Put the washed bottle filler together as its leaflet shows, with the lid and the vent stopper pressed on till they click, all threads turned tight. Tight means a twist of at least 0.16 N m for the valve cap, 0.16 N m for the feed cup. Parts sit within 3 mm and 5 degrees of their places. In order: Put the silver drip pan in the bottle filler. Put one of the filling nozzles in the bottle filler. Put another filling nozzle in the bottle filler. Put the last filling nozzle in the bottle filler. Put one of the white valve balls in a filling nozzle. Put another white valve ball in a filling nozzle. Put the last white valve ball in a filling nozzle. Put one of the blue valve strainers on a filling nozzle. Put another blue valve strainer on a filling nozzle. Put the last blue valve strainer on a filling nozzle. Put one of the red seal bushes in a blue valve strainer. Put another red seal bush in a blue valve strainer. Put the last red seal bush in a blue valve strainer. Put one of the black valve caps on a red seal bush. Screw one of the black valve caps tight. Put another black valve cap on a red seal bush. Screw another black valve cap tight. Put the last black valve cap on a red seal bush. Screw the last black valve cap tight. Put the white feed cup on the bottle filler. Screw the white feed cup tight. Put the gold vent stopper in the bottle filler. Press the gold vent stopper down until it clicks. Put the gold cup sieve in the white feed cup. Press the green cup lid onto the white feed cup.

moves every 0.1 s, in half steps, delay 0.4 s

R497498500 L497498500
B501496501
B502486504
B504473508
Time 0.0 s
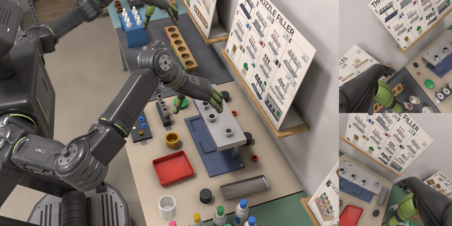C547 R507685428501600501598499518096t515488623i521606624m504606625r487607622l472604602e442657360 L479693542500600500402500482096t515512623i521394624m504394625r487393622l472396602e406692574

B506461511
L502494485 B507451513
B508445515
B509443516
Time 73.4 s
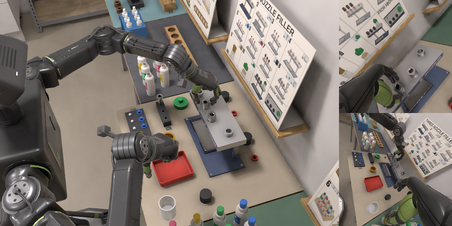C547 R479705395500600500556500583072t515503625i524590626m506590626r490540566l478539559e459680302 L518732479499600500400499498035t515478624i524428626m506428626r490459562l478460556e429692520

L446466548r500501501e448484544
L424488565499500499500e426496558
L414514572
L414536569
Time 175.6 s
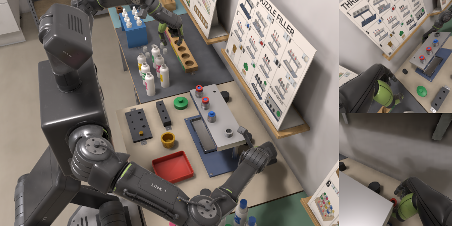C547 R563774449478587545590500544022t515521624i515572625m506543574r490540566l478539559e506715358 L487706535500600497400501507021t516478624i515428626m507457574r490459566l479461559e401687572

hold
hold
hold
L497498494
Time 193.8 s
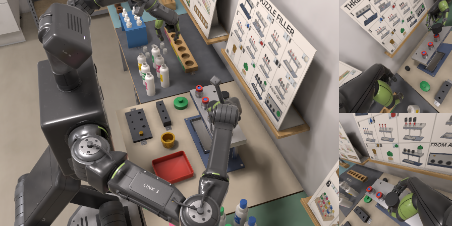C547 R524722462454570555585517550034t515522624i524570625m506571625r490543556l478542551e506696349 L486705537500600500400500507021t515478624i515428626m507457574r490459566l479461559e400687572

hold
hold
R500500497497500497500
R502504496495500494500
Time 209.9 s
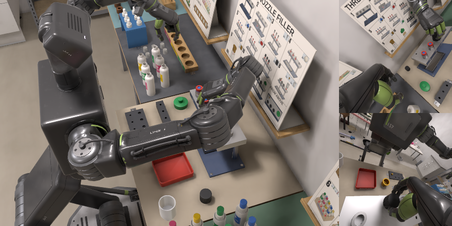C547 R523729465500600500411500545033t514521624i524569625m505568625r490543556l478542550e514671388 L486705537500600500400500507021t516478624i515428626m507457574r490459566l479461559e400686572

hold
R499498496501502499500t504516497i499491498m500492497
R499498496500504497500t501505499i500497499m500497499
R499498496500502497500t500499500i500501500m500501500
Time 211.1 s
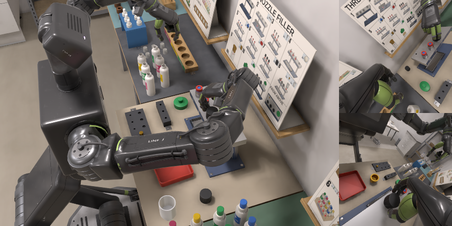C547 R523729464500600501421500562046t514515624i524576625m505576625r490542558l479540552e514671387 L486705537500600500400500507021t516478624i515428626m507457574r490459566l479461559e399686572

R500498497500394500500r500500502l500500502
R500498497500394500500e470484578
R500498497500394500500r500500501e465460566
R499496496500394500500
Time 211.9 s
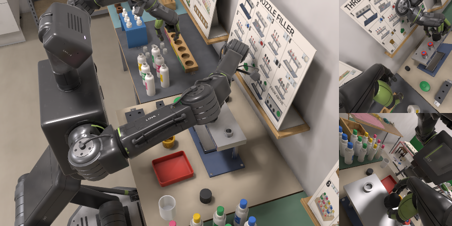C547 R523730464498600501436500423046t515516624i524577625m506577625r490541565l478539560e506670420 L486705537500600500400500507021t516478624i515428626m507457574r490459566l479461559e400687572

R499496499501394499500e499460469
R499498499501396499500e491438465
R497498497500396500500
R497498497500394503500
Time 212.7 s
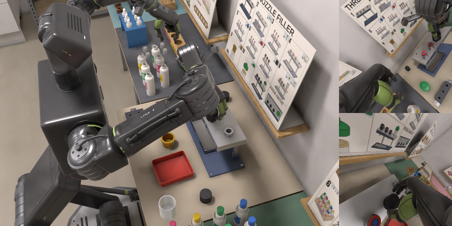C547 R523729464500600499578499438046t515516624i524577625m506577625r490541566l479539560e507658406 L486705537500600500400500507021t515478624i515428626m507457574r490459566l479461559e400686572

R499500499501402501500t500505500i500495500m500495500
R500500497501438499500t500499500i500495500m500495500
R503498497501478499500i500495500m500495500
R501498499i499500500m500494500
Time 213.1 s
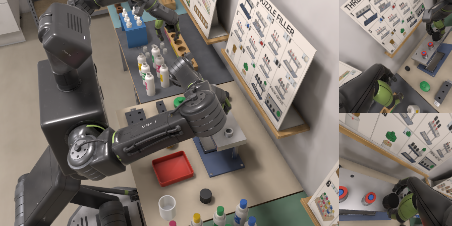C547 R523729464500600498598500521039t515519624i524573625m506574625r490541566l479539560e509658387 L486705537500600500400500507021t516478624i515428626m507457574r490459566l479461559e400686572

Rt500506499i499498499m500499499
Rt501516497i499495498m500497498r500500498l500500498
R499498496501508501500t502518497i500493499m500495498r500500497
R500498497500546500500l501500497
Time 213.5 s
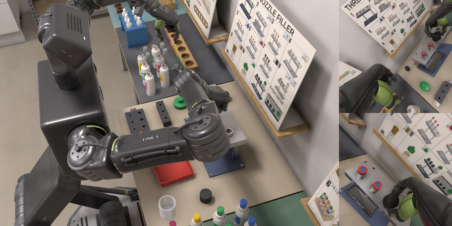C547 R524729464501600499588499547037t515517624i524570626m506568626r490541566l479539560e510660379 L486705537500600500400500507021t516478624i515428626m507457574r490459566l479461559e400687572

R501498499500586500500i499492498m499493498r500500497
R501498499499606499500t501516497i498491498r500500497l501501497
R502498496499610499500t502519496m499492497
R502498496499612499500t503522495i499491498r500500497l500500498e488504594
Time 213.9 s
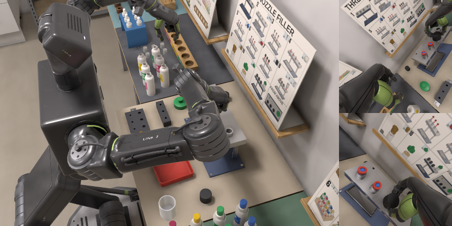C547 R523729464500600499591500542034t515520624i524570625m507569625r490541563l479539558e510660382 L486705537500600500400500507021t515478624i515428626m507457574r490459566l479461559e400686572

R502498496499612499500t504523495i499490498m500492497l500500498
R502498496499612499500t504523494r500501497l500500498e484514581
R502496496499612499500l500501498e491530565
R502496496500612497500e503556548
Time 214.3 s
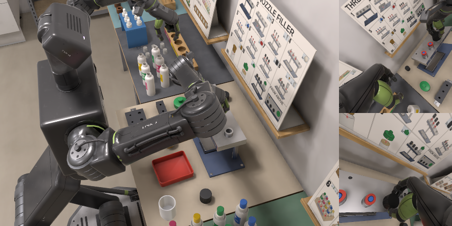C547 R523730464499600499595500467033t514520624i523568625m506568625r490541560l479540555e508659402 L486705538500600500400500507021t515478624i515428626m507457574r490459566l479461559e400687572

R502498496499612499500t506523495r499501499l500501499e498542542
R502498496499610499500e488514538
R502496496499610499500e490506528
R502496496500612497500i499490497r500501499l500501499
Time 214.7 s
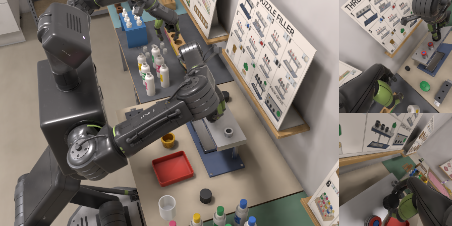C547 R523730464499600500530500405033t513520624i523568626m506568625r490541557l479540552e507666415 L486705537500600500400500507021t516478624i515428626m507457574r490459566l479461559e400687572

R502498496501612499500
R503498495500610500500e523540463
R503498495500610500500
R500498494500612500500
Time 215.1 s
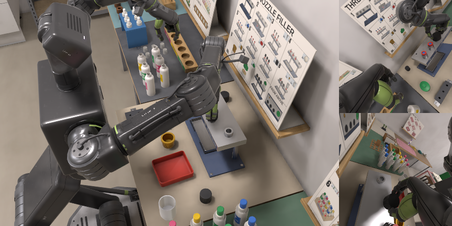C547 R522730464499600500451500413033t513521624i523569626m506569625r490542556l478541551e506669420 L486705538500600500400500507021t516478624i515428626m507457574r490459566l479461559e400686572

R500498494501612499500t507521495i499488497m500489496
R500498494500612500500
R500498494500612500500
R500498494500612500500
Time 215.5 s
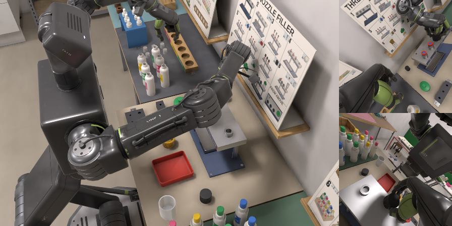C547 R523730464500600501403500475033t514521624i524570625m506569625r490543556l478542551e511675409 L486705537500600500400500507021t515478624i515428626m507457574r490459566l479461559e400686572

R497498494501606499500
R497498494503566500500
R497498494501526501500
hold
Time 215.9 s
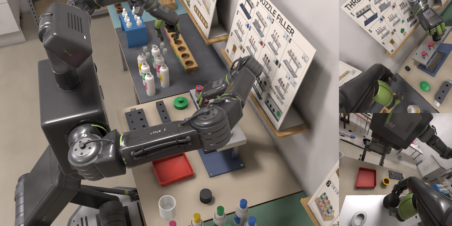C547 R523730465501600500416500554033t515521624i524570625m506569625r490543556l478542551e514671388 L486705537500600500400500507021t516478624i515428626m507457574r490459566l479461559e400686572

hold
R496498496500502500500t504516497i498491498m500493498
Rt501506499i499497499m500498499
R497498497t500499500i500501500m500501500
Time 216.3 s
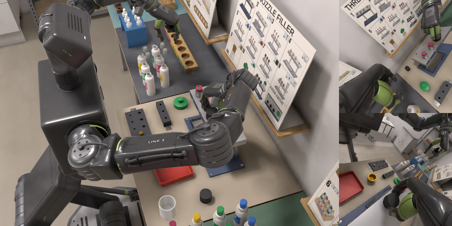C547 R523730465501600501435500576033t516521624i524570625m506569625r490543556l478542551e513669380 L486705537500600500400500507021t515478624i515428626m507457574r490459566l479461559e399686572

R497498497500498500500t500497500i501503500m500503500
R499498496501482501500t500495500i501505500m500505500
R500498494501460501500t500495500i500506500m500507500r500500503l500498504
R502498496501430499500t500498500r500499504l500499503
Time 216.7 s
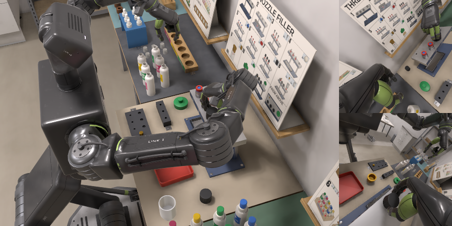C547 R523730465501600501436500577035t515520624i523570625m506569625r490543556l478542551e513668380 L486705537500600500400500507021t516478624i515428626m507457574r490459566l479461559e400686572

R501500499501406499500t500501500i500502500m500502500r500498507l501498506
R500500500500394500500r500499504l501500503
R497498500499390501500r500501503l500500503
R499496499499390501500r500500502l500500502
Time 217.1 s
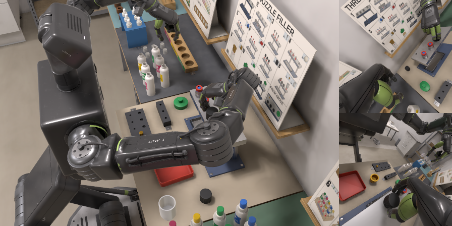C547 R523730464500600501416500555047t515515624i524577626m506577625r490542558l478540553e514672387 L486705537500600500400500507021t516478624i515428626m507457574r490459566l479461559e399686572

R497496497500392500500r500500502
R499498496500392500500e467476577
R499498496499390499500r500499501l501500501e464454565
R500496497499390499500r500499501
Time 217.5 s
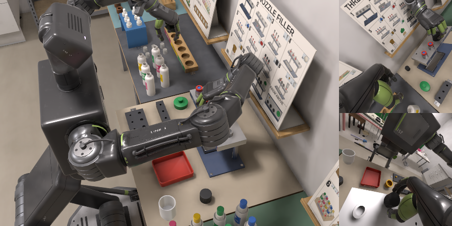C547 R523730464499600501402499479045t515517624i524577626m506577625r490542563l478540558e512676409 L486705538500600500400500507021t515478624i515428626m507457574r490459566l479461559e399686572

R500496497500392500500r500499501
R499498496500392500500e499488496
R499498496500392500500e511502477
R499498499500394500500
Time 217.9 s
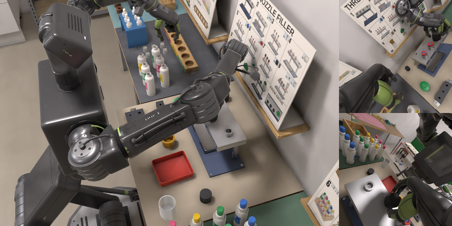C547 R523730464499600501439500420045t515517624i524577626m506577625r490541565l479539559e506670421 L486705537500600500400500507021t516478624i515428626m507457574r490459566l479461559e400686572

R500498500500394500500e497456470
R499498499500392500500e491438463
R497498497501394501500
R496498496500392503500
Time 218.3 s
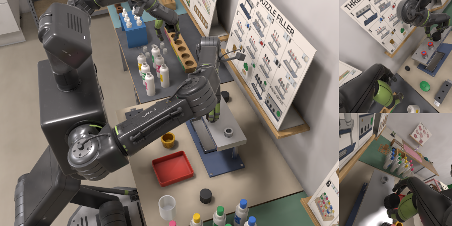C547 R523730464499600500516500401045t515517624i524577626m506577625r490540566l479540559e507667416 L486705537500600500400500507021t515478624i515428626m507457574r490459566l479461559e400686572

R499498496501392501500
R500498497501394501500
R497498497501392501500t500505500i500495500m500495500
R497498500501394501500
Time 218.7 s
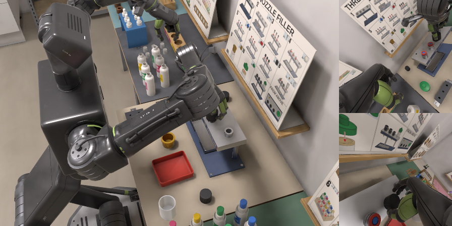C547 R523730464500600499582500443045t515517624i524577626m506577625r490540566l479540559e507658405 L486705538500600500400500507021t515478624i515428626m507457574r490459566l479461559e400687572

R500498500501402501500t499500500i500494500m500495500
R501498499503438500500t500498500i500494500m500495500
Ri500494500m500495500
Ri500494500m500495500
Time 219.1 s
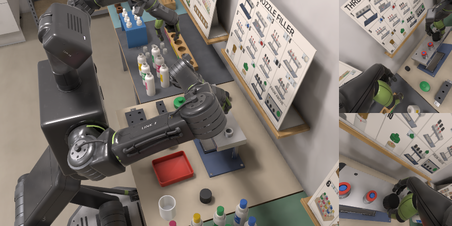C547 R523730464500600499598500520041t515518625i524575626m506574625r490540566l479540559e509658384 L486705537500600500400500507021t515478624i515428626m507457574r490459566l479461559e400687572

Rt500508499i499496499m500497499
R497500497500500500500t501523495i498491497m500493497r500501498l500500498
R499500496500508500500t503535490i498486495m500487494r500500497
R500498494500546500500t503536488i498484494m499485493r500500497l500500497
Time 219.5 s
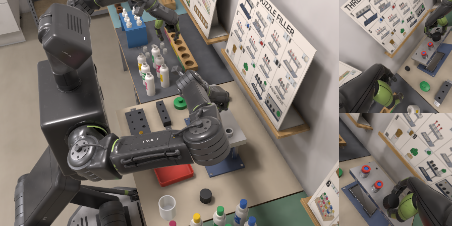C547 R524730465501600500584499555037t515516625i524568626m506568626r490540566l479540559e510661377 L486705537500600500400500507021t516478624i515428626m507457574r490459566l479461559e400687572

R502498496500588500500t503536488i498482494m499483493r500500497
R502498496499606499500r500500497l501501498
R502498496499610499500r500500497l501501498e490488603
R502498496499612499500r500500497l500501498
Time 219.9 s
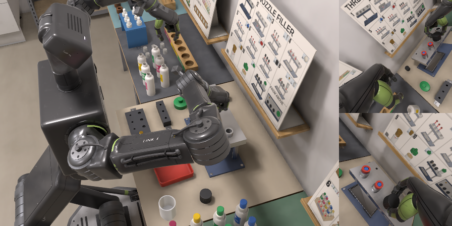C547 R524730464501600500587500549033t515520624i524567625m507568625r490540563l479540557e510660380 L486705537500600500400500507021t516478624i515428626m507457574r490459566l479461559e400687572

R502498496499612499500
R502496496499610499500t507536488r500501497l500500498
R500496494499610499500e488522570
R500496497499610499500l500501498e497546556
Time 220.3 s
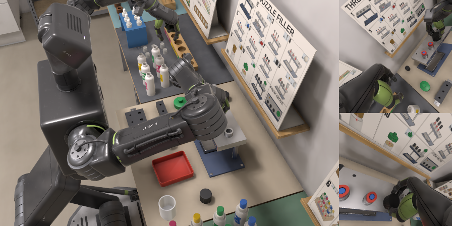C547 R523730464500600499597500474032t513520624i525566625m506568625r490540560l479541554e508658401 L486705538500600500400500507021t515478624i515428626m507457574r490459566l479461559e400687572

R500496497499610499500
R500498497500612500500t508536488m500482493r499501499e492526539
R500498497499610499500e485504535
R500496497500610497500
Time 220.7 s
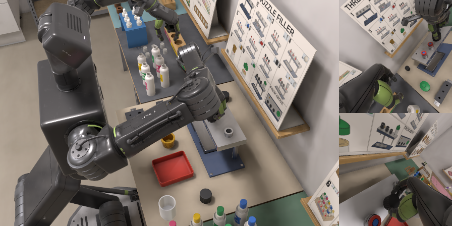C547 R523730464499600499539500408032t512520624i525566625m506568625r490541557l479541552e507665415 L486705537500600500400500507021t516478624i515428626m507457574r490459566l479461559e400687572

R500496500500610497500
R501498499501612499500e521538476
R501498499501610499500t509535488i496482494r500501500
R501498499501612499500e528524432
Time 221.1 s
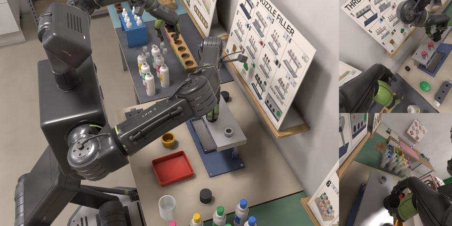C547 R523730464499600499459499409032t513521624i525567625m507569625r490542556l478542551e506669421 L486705537500600500400500507021t516478624i515428626m507457574r490459566l479461559e400687572

R501498499501612499500
R503498497501612499500
R503498497501612499500
R501498499503614500500
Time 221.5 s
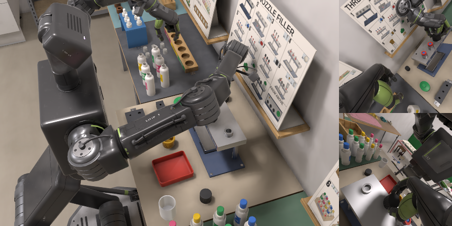C547 R522730464500600500410499457032t515521624i524568625m507569625r490542556l478542551e511675412 L486705537500600500400500507021t516478624i515428626m507457574r490459566l479461559e400687572

R501498499504606499500
R503498500504568499500
R504496502504528499500t519534488m498479491
Rt523534488
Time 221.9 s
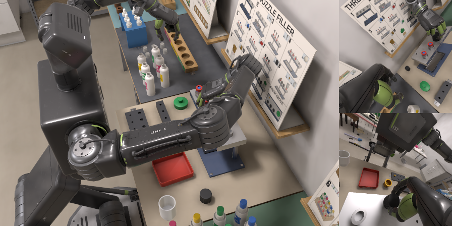C547 R522730464500600499407500536032t513521624i525567625m507569625r490543556l478542551e514674390 L486705537500600500400500507021t516478624i515428626m507457574r490459566l479461559e400687572

R507496505501506499500t525535488
Rt526535487
hold
hold
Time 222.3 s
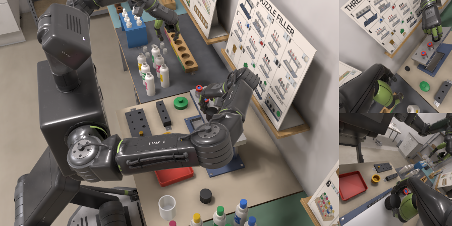C547 R522730464499600500427499568029t503523623i525564625m508570625r490543556l478542551e514672382 L486705537500600500400500507021t516478624i515428626m507457574r490459566l479461559e400687572

Rt526536487i495483494m497478490 Lt499503501i501495501m499500504
Lt499514502i500484502m498495523
Lt500525501i506474500m497472544
Lt500528498i505476498m501448543
Lt500520496i503485497m502449525
